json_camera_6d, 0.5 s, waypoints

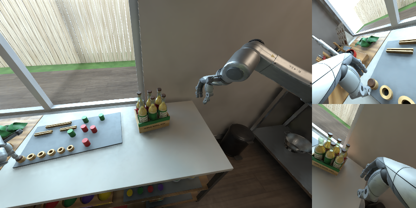R 226 -29 582, 0 76 65, -17 -64 75, 35, tips 14 25 134, 26 76 136, 7 77 135, -11 44 71. L -755 268 627, -3 76 65, 94 24 -23, 43, tips 14 -22 134, 25 -80 136, 7 -81 135, -11 -43 71. Base. Camera 1487, 0 -76 -65
{"right": {"position": [0.226, -0.029, 0.582], "rotation": [-0.986, 0.105, -0.130, -0.167, -0.640, 0.750], "gripper": 0.035, "thumb": [0.014, 0.025, 0.134], "index": [0.026, 0.076, 0.136], "middle": [0.007, 0.077, 0.135], "ring": [-0.011, 0.044, 0.071]}, "left": {"position": [-0.755, 0.268, 0.627], "rotation": [0.332, -0.609, 0.721, 0.943, 0.241, -0.231], "gripper": 0.043, "thumb": [0.014, -0.022, 0.134], "index": [0.025, -0.080, 0.136], "middle": [0.007, -0.081, 0.135], "ring": [-0.011, -0.043, 0.071]}, "base": [0.000, 0.000, 0.000]}

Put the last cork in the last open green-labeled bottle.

{"right": {"position": [0.226, -0.029, 0.582], "rotation": [-0.986, 0.105, -0.130, -0.167, -0.640, 0.750], "gripper": 0.035, "thumb": [0.014, 0.025, 0.134], "index": [0.026, 0.076, 0.136], "middle": [0.007, 0.077, 0.135], "ring": [-0.011, 0.044, 0.071]}, "left": {"position": [-0.754, 0.273, 0.633], "rotation": [0.333, -0.608, 0.720, 0.942, 0.241, -0.232], "gripper": 0.038, "thumb": [0.015, -0.026, 0.134], "index": [0.025, -0.077, 0.136], "middle": [0.007, -0.078, 0.135], "ring": [-0.011, -0.043, 0.071]}, "base": [0.000, 0.000, 0.000]}
